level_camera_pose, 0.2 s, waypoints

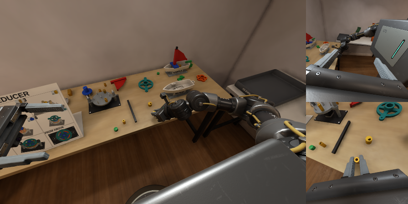R 9 570 422, -55 70 45, 63 0 78, 15. L -236 248 137, 97 15 19, 18 5 -98, 110. Base. Camera 618, 0 75 66, 100 0 0
R502643356445570545563500578015 L441562284597515519518505402110 B500500500

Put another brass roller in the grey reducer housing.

R495632357444570544561500579000
